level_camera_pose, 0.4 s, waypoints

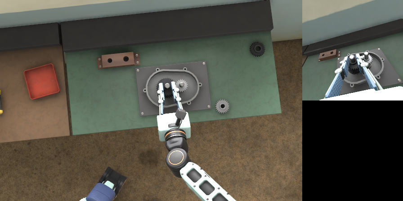R 44 1328 145, -10 57 81, 99 0 12, 27. Camera 1427, -1 100 8, 100 1 0
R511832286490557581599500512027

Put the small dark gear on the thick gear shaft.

R511833286490558581599500512037
